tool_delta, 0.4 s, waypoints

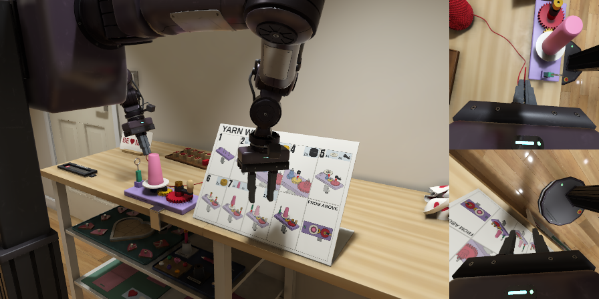R 81 333 734, -4 100 4, -98 -3 -21, 35. L -295 353 1189, 28 94 -20, -57 0 -82, 1. Base. Camera 482, 0 28 96, 100 2 0

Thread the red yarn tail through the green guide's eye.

R407561479492488485497 L451549498500500501499 B500500500
